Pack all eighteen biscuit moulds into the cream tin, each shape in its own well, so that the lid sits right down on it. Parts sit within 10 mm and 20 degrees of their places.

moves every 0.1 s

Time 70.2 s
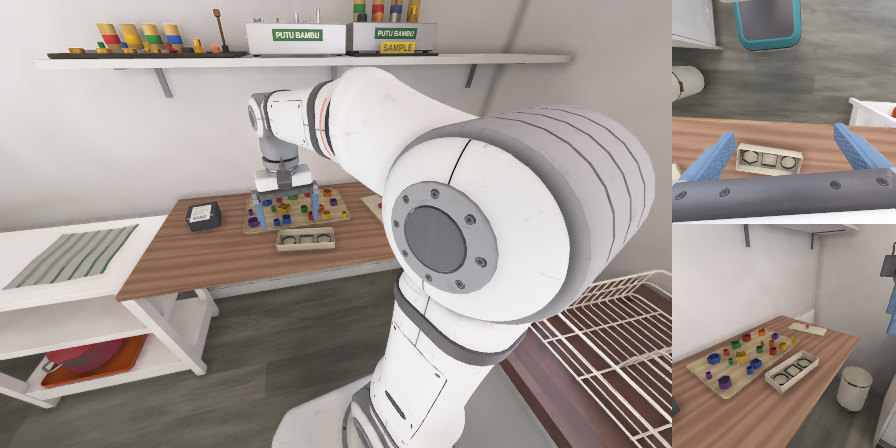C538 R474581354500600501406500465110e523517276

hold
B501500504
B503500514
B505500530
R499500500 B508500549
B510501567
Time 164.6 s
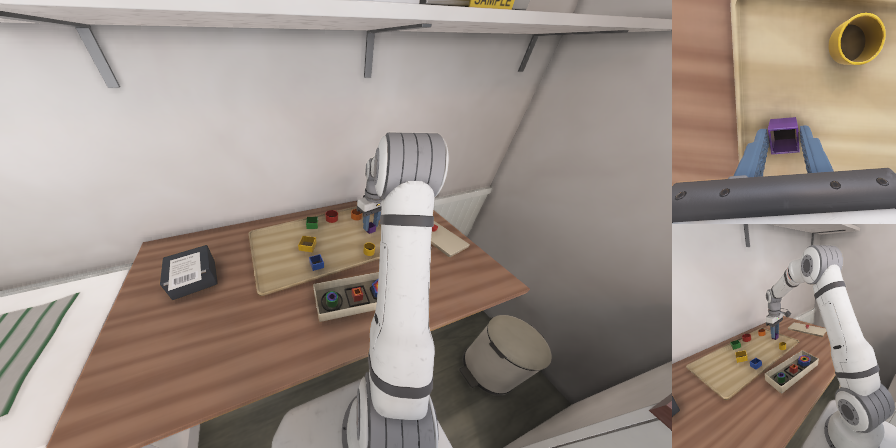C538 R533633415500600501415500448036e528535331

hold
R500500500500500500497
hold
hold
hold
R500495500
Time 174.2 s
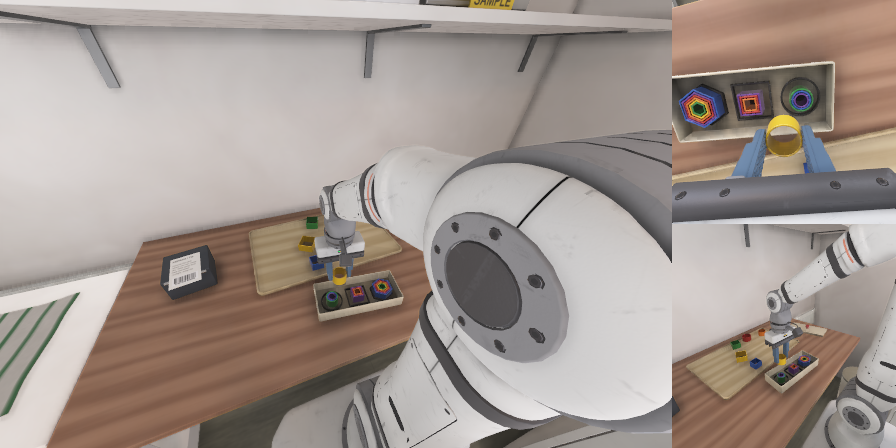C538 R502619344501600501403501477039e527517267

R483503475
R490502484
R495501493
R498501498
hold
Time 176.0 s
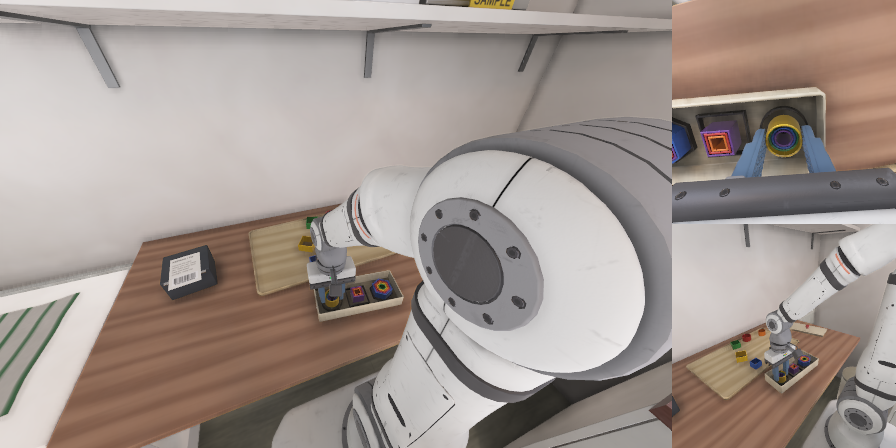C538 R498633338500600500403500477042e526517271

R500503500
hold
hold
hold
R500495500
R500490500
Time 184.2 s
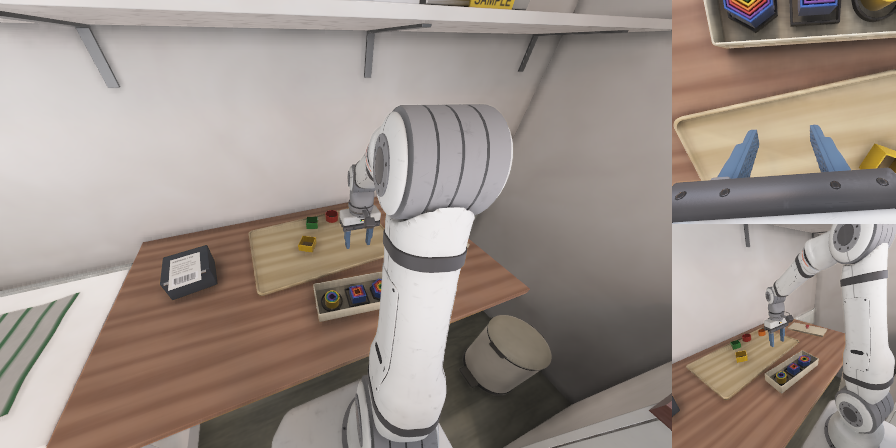C538 R518623383500600500404500474057e523521299

R504501561
R504500561500498500500
R504500561
R505501561501499500500
R504504561501499500500
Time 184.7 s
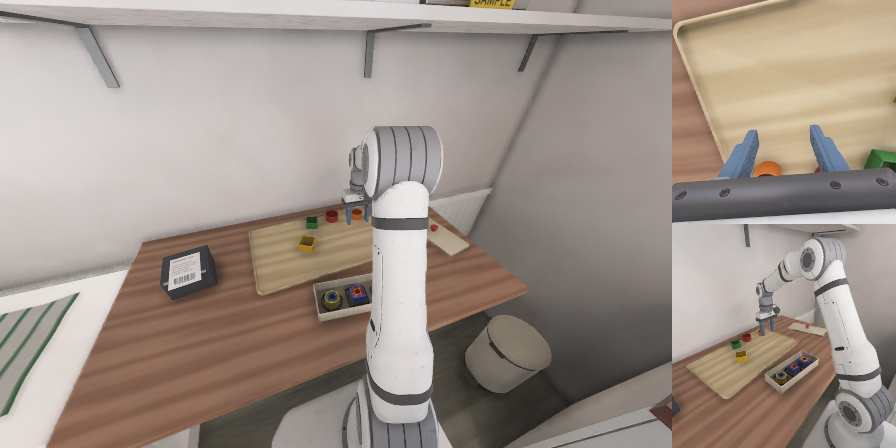C538 R520624414500600500404500471057e523531325

R504506559501498500500
R503508552
R503508542501498500500
R502506528
R501505518
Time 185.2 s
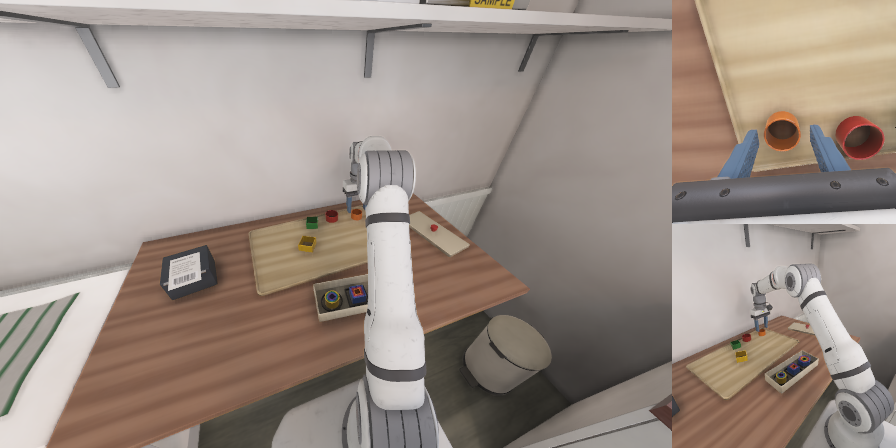C538 R521627435500600500405500468057e523547344

R501502508
hold
hold
hold
hold
R500506500
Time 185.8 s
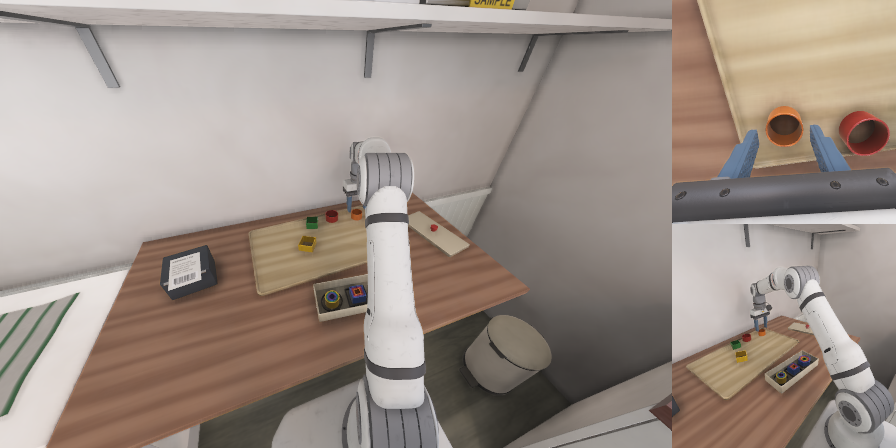C538 R521628437500600501405501468057e523549346

R500511499500500500497
R500515499
R500514499
R500509499
R500504500500500500497
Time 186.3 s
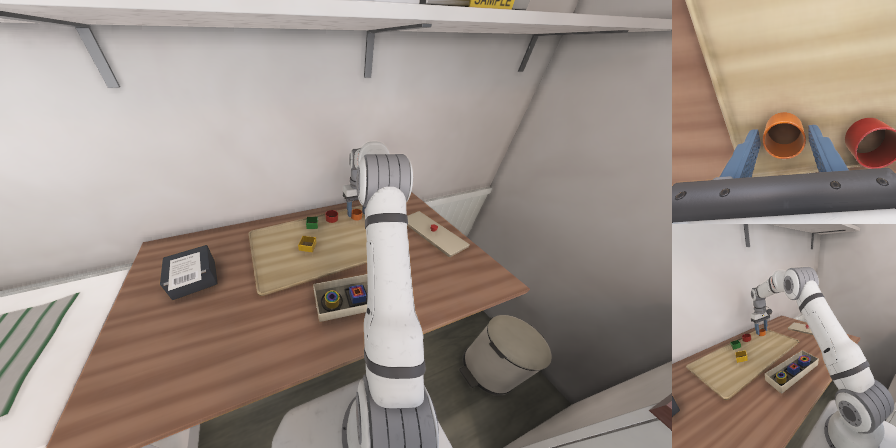C538 R521633436500600500405501468054e523550347

hold
R500500500500500500497
hold
R500499500500500500497
hold
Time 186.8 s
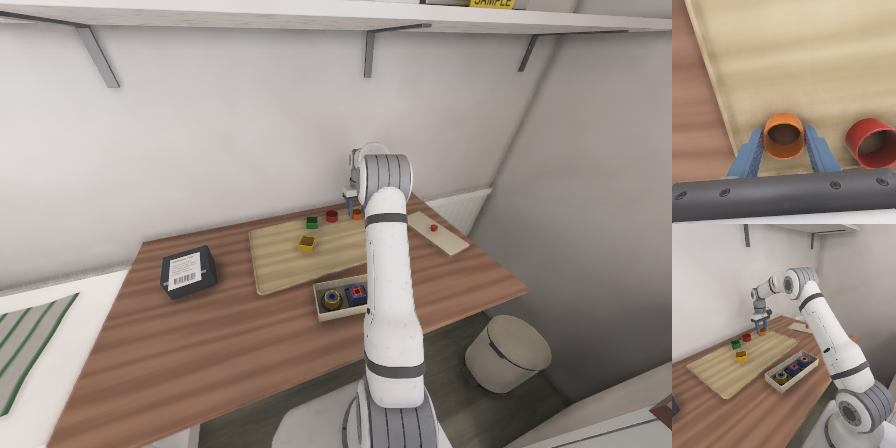C538 R521634436500600501405501468046e523550347

R500500500500500500497
R500500499
hold
R500498500
R500494500
R500488500
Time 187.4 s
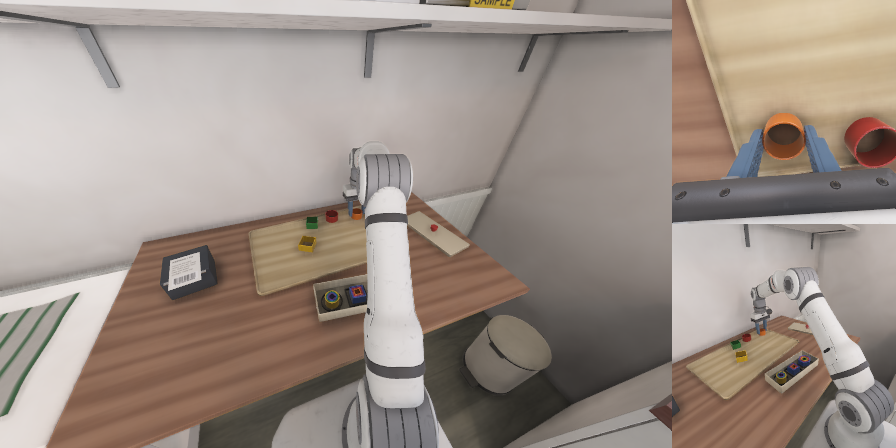C538 R521632436501600500405501468045e523550347

R500477499
R499469496500499500500
R496469483500498500500
R492475468500496500500
R489484454500493500500
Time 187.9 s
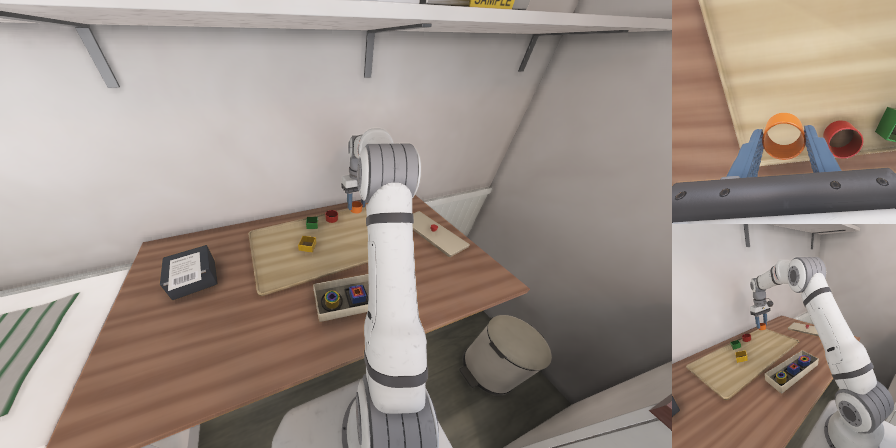C538 R519620428501600501406501465045e522542339

R487491446500491500500
R486497442499491500500
R486499441499491500500
R486500442500490500500
R486499442500490500500
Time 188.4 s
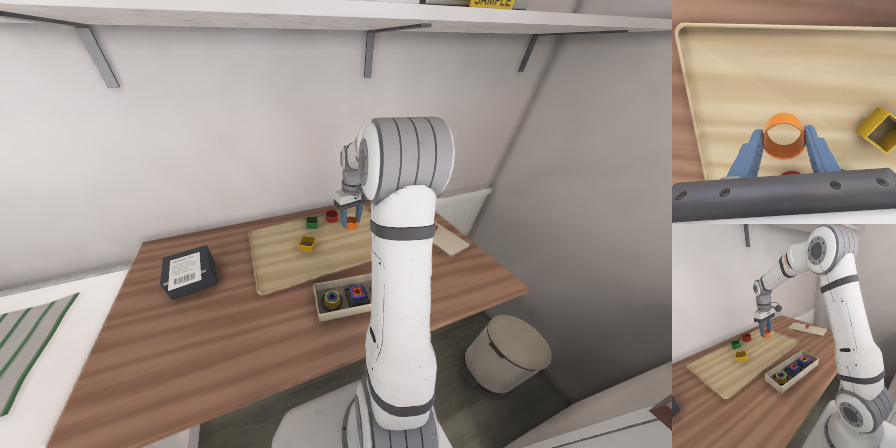C538 R513619399501600501414501450045e521527316

R486499442499490500500
R486499443499490500500
R486499443499490500500
R486499442499491500500
R486499442500491501500
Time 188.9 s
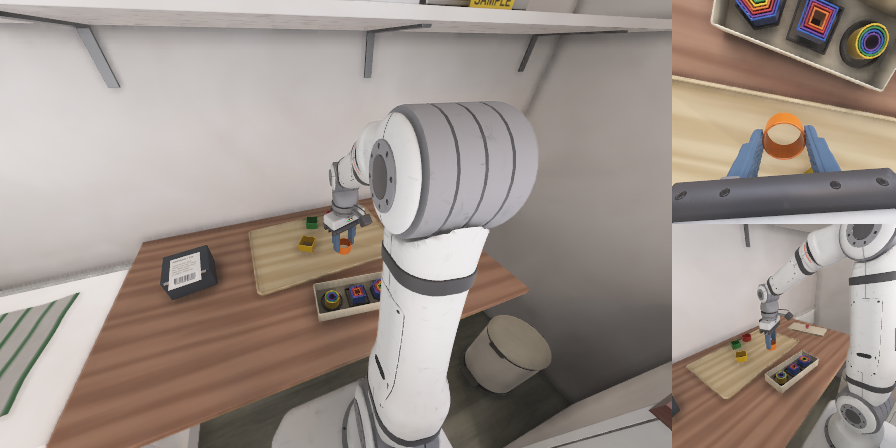C538 R506618371501600501423501436045e522519291

R486500443500490501500
R486501443499490500500
R486502445499490500500
R488503452499490500500
R490502460499491500500
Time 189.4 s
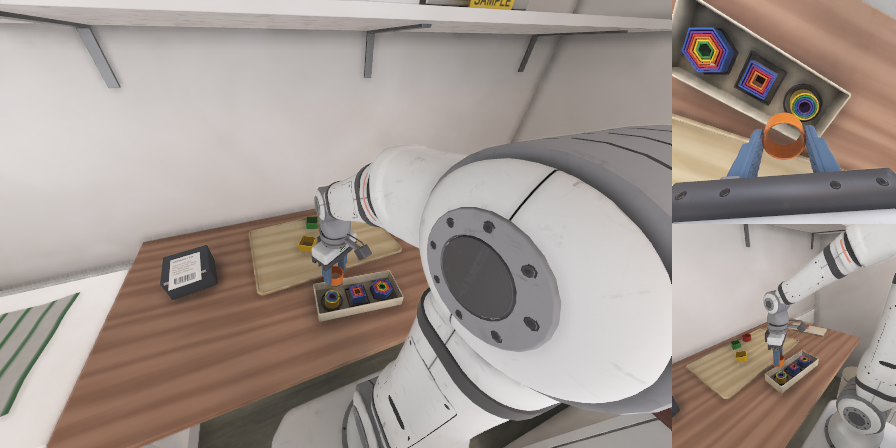C538 R500620344500600501435501424045e527517268

R493502473499493500500
R495502484499494500500
R498501493
hold
hold
hold
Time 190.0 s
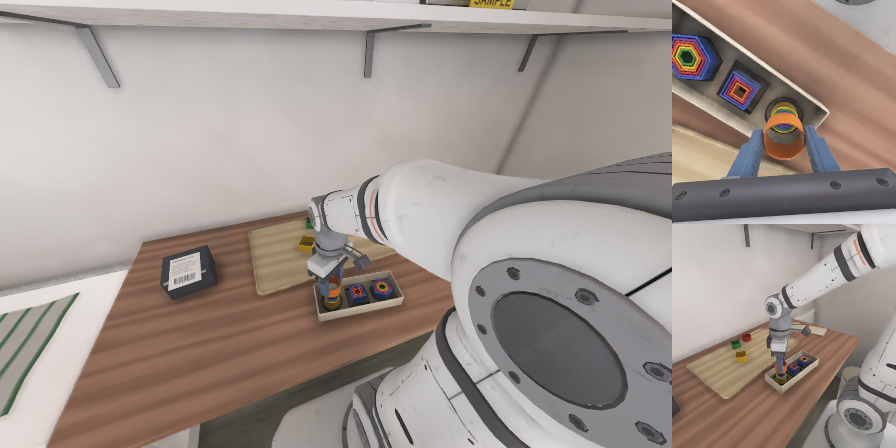C538 R498620338500600500441500420045e530518262

hold
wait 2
R500506499
R501513499
R501518499
R500519500
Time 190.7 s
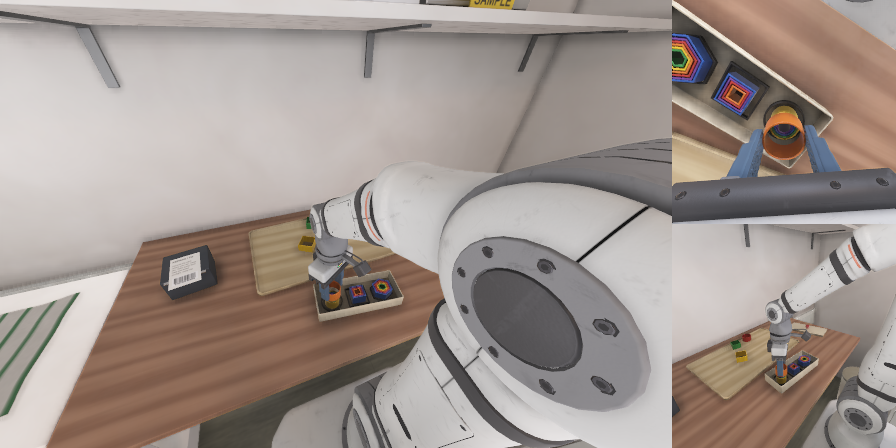C538 R499625338500600500441500420045e529517265

R500519500
R500519500
R500517500
R500515500501500500509
R500509500
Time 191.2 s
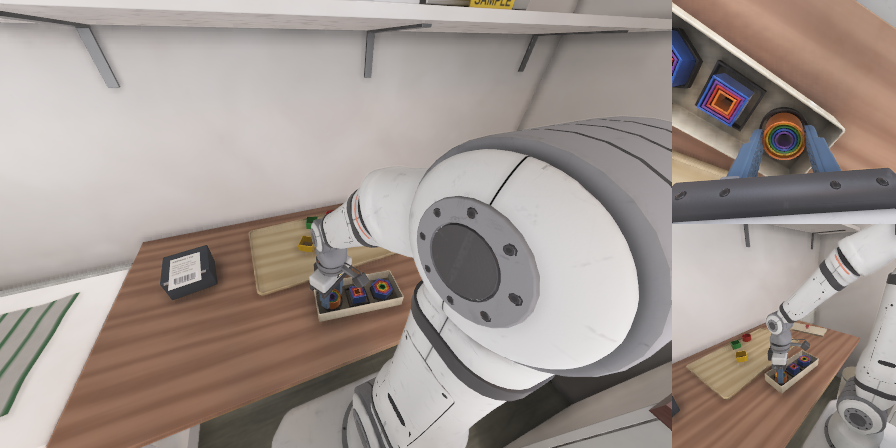C538 R498634338500600501441501420045e526517271

hold
hold
R500500500
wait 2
R500495500
R500488500
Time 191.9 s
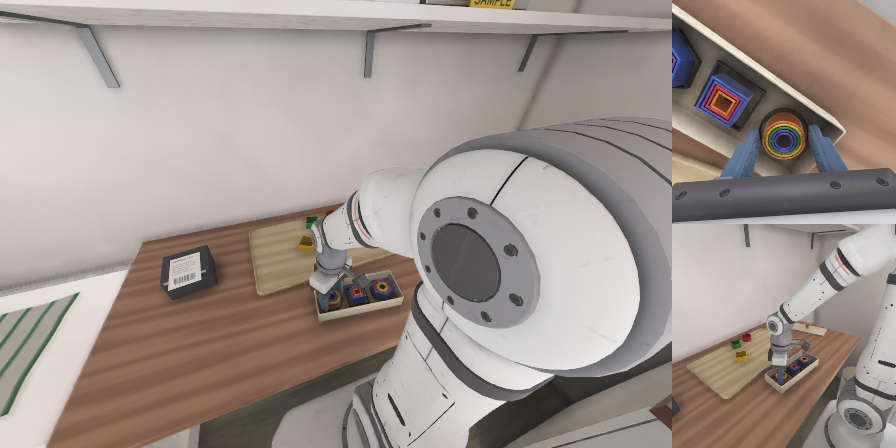C538 R498633338500600501441501420054e526517271

R499481502
R499477505
R496480518499503500500
R492484532499507500500
R488492546500511500500
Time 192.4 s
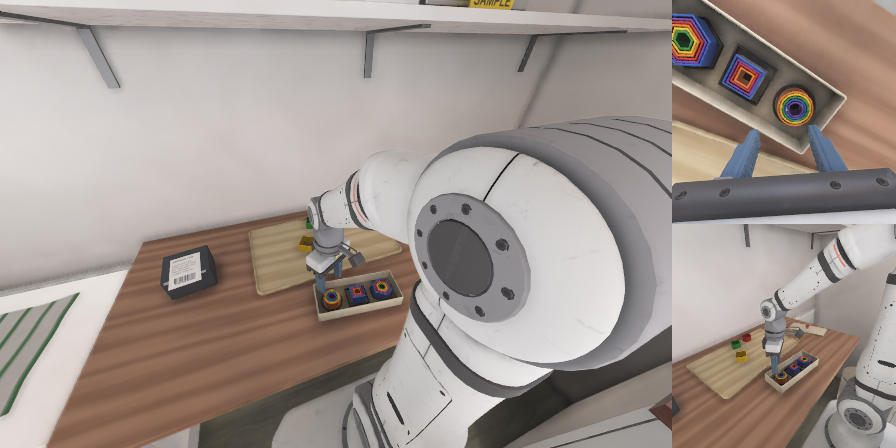C538 R496624346500600500436500423054e526517271

R487496553500514500500
R487499556500516500500
R487500557500517500500
R486501557501517500500
R486501557501516500500
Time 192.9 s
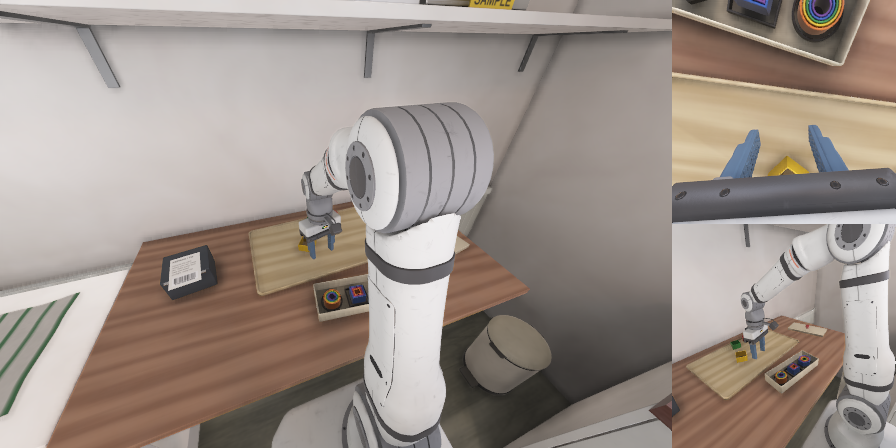C538 R489623374501600500417501444054e517520295

R486501557501516500500
R487500556501516500500
R487500556501516500500
R486501556500516500500
R486504556500516500500
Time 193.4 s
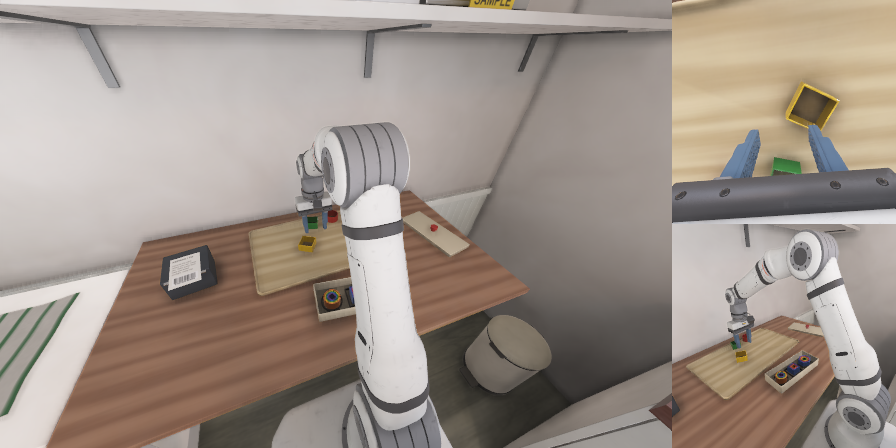C538 R482624402501600500405501469054e509529319

R487507554501516501500
R489508546501516501500
R491508537501516500500
R494506525501513500500
R496504515501510500500
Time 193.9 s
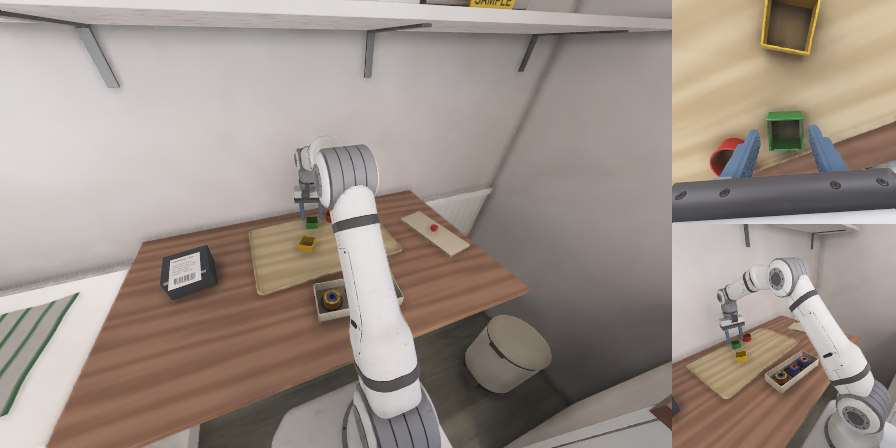C538 R477627421501600500400501494054e504542336

R499501506
R499500502500502500500
R500500500
hold
hold
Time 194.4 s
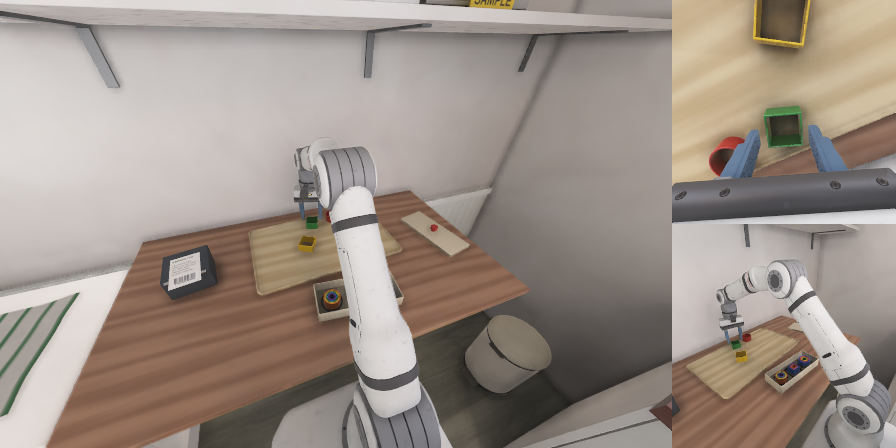C538 R477628422500600500400501498054e504544337

R500505500500499500500
R500512499500499500497
R500516499
R500513499
R500508500500500500497
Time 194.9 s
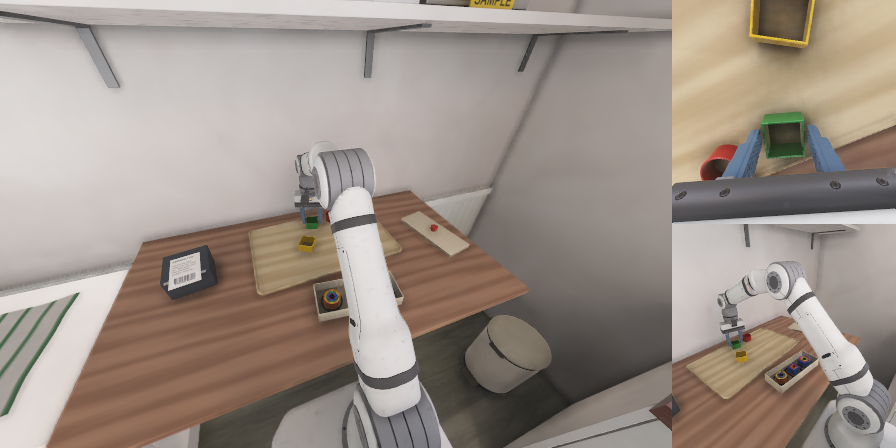C538 R477633422501600500400501497048e503545338

hold
R500500500500500500497
hold
R500500500500500500497
R500500500
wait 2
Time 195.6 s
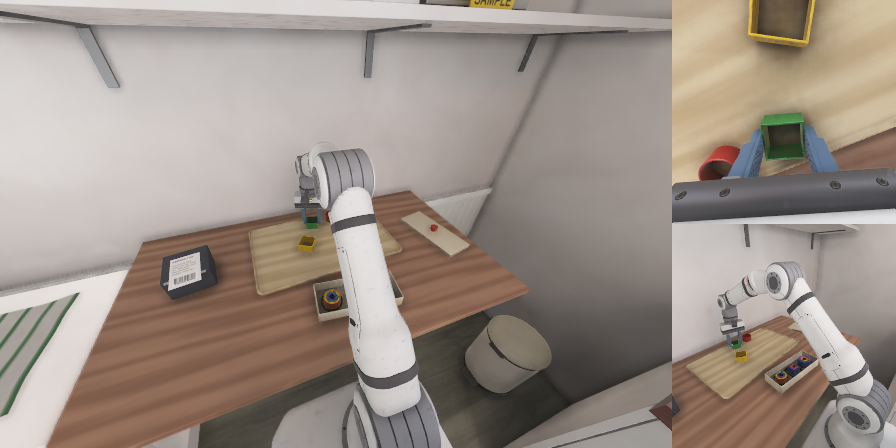C538 R477633422501600500400501497043e503545339

R500494500
R500488500
R501476499
R502469496
R508468485500499500500
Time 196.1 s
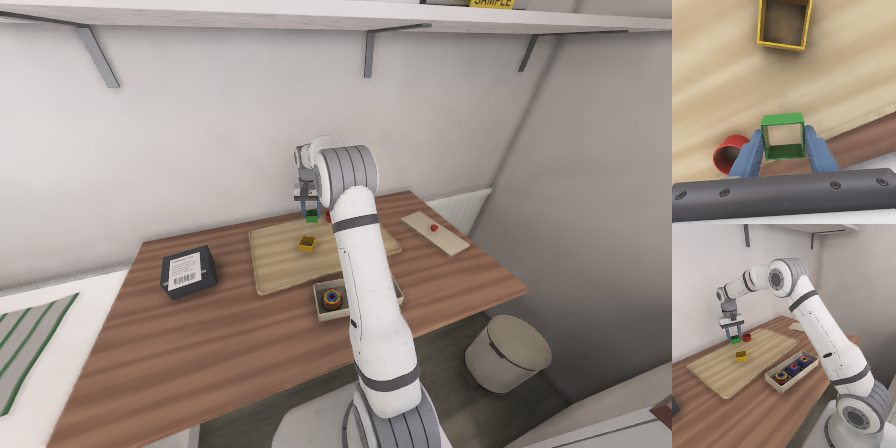C538 R477624421501600500400501497043e504543336

R514475471500498500500
R520484457500498500500
R523491450500497500500
R525497446500496500500
R526499446500496500500
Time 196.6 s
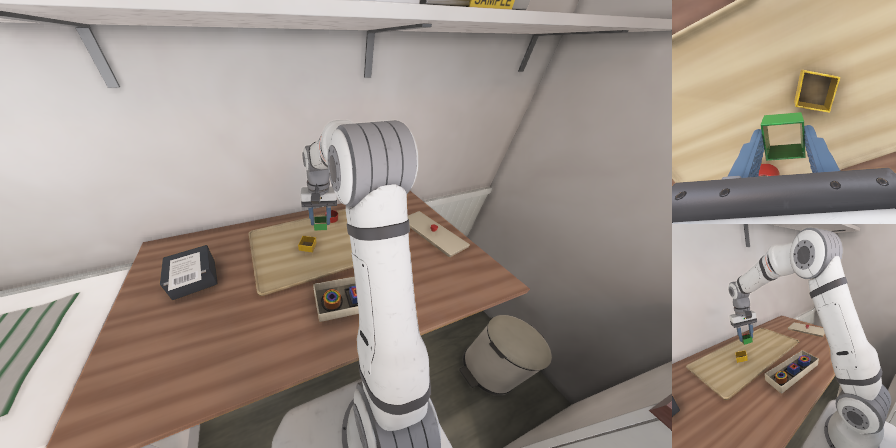C538 R488618399500600501400500491043e511529318

R526499445499497500500
R525499446499497500500
R525499446499497500500
R525499446500496499500
R526500446500496499500
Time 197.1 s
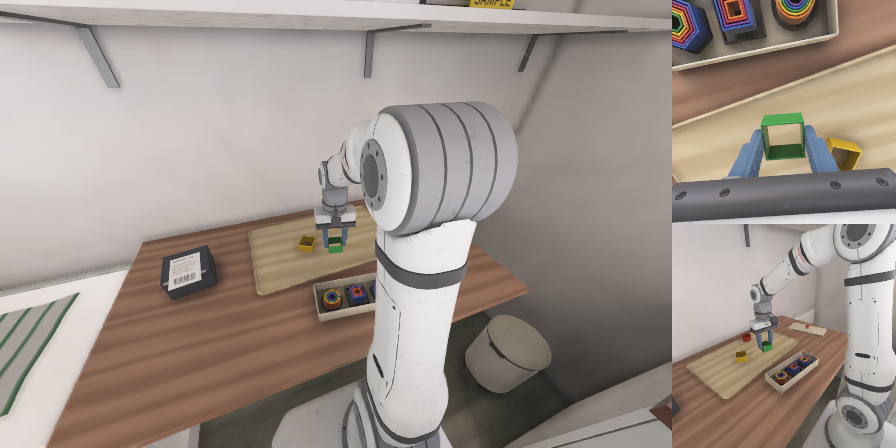C538 R501618372500600501401501485043e520519293

R526500447500496500500
R525501447499497500500
R524501449499497500500
R521502455499496500500
R517503463499496500500
